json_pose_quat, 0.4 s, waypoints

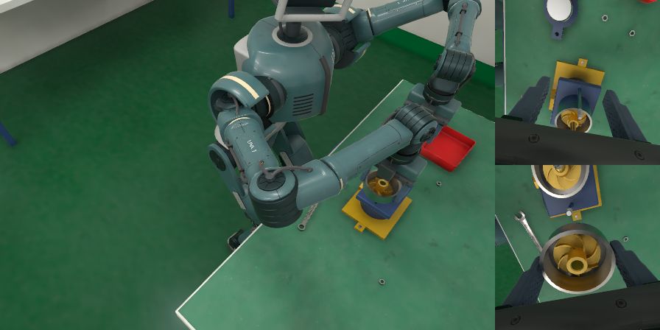R 406 -112 222, 1 0 -100, 100 1 1, 80. L 386 109 222, 0 0 -100, 100 1 0, 68. Base. Camera 488 -670 912, -41 45 -79, 74 68 0
{"right": {"position": [0.406, -0.112, 0.222], "rotation": [0.001, 0.705, 0.709, 0.003], "gripper": 0.080}, "left": {"position": [0.386, 0.109, 0.222], "rotation": [0.002, -0.702, -0.712, 0.001], "gripper": 0.068}, "base": [0.000, 0.000, 0.000]}

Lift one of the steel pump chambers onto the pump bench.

{"right": {"position": [0.406, -0.196, 0.143], "rotation": [0.002, 0.705, 0.709, 0.000], "gripper": 0.070}, "left": {"position": [0.403, 0.009, 0.214], "rotation": [-0.002, -0.702, -0.712, 0.004]}}
